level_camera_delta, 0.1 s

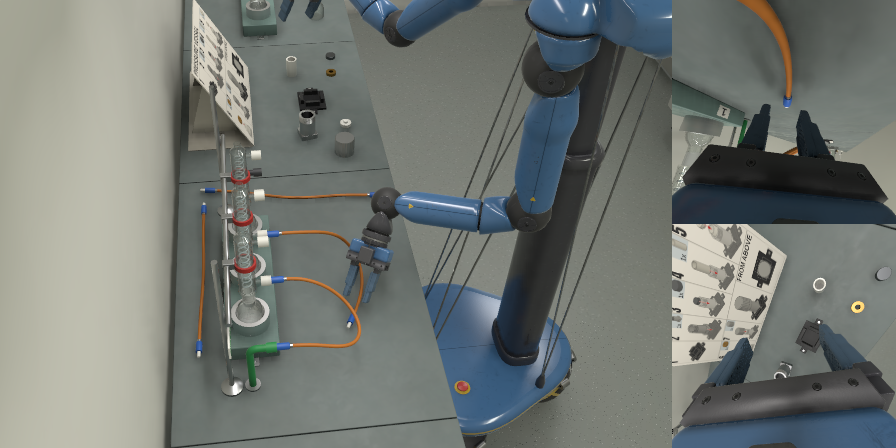R -103 1130 2045, -38 93 6, 73 25 64, 94. L 65 1359 1158, -30 72 -62, 90 1 -43, 38. Base. Camera 2213, 1 70 72, 100 -1 0

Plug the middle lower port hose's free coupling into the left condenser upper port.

R500500500 L495517485500499499500 B500500500
